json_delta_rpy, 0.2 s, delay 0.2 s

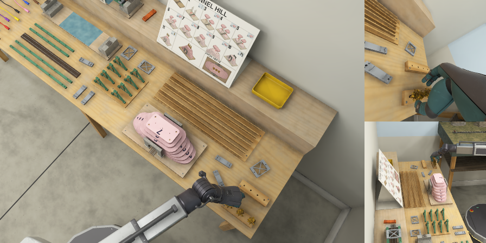R 709 -248 73, -14 -20 -97, 81 -58 1, 46, tips 15 17 122, 24 78 123, 6 78 123, -9 31 78, -18 32 70. Base. Camera 459 -206 1386, 27 23 -93, 66 -75 0

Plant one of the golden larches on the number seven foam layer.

{"arm": {"position": {"x": -3.1, "y": -4.9, "z": -16.5}, "rotation": {"roll": 0.2, "pitch": 0.2, "yaw": 0.0}, "grip": 0.38, "thumb": {"thumb_x": 0.0, "thumb_y": 1.1, "thumb_z": 0.0}, "index": {"index_x": 0.0, "index_y": -2.8, "index_z": 0.0}, "middle": {"middle_x": 0.0, "middle_y": -2.2, "middle_z": 0.0}}}
